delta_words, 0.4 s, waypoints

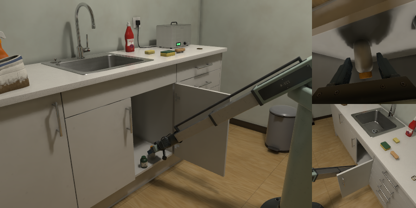R -41 996 1708, -47 64 60, -79 0 -62, 63. Camera 1051, -1 34 94, 100 2 0

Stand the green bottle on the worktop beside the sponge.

R right 15 up 44 near 82 ccw 5 open 24
